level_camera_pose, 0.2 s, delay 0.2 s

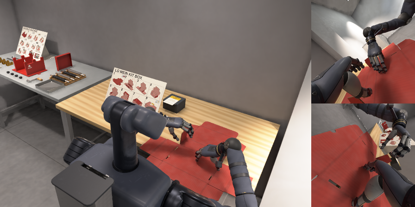R 284 881 933, 13 97 21, -82 -2 57, 96, tips 15 -10 122, 21 103 125, 4 106 126, -12 107 122, -28 104 102. L 168 794 1038, 55 83 -5, -79 54 29, 66, tips 15 -7 124, 21 -87 125, 4 -87 125, -12 -88 122, -27 -90 109. Base. Camera 1696, 1 50 87, 100 -2 0
R571720483513597521418498557096t500500500i500500500m500500500r500500500l500500500 L542698509555583495421554529066t500500500i500500500m500500500r500500500l500500500 B500500500

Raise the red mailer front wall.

R571722483514597519418500557085t500502501i502488503m501500499l500501500 L526704491545589497412544518066t500501500
